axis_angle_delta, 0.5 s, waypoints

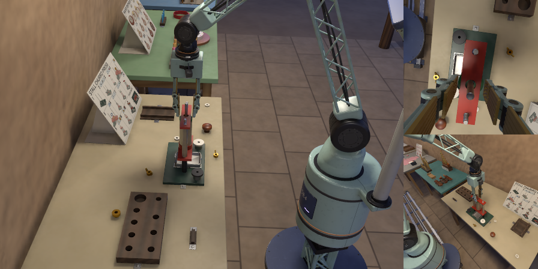R 602 -268 278, 0 -1 -100, 96 -27 0, 52. Base. Camera 932 1166 1185, -22 -79 -57, -97 24 4

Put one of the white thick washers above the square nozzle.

position: -0.7 -1.4 8.3; rotation: 0.73 0.64 0.23 0.1; gripper: 4.8
base: 0.0 0.0 0.0
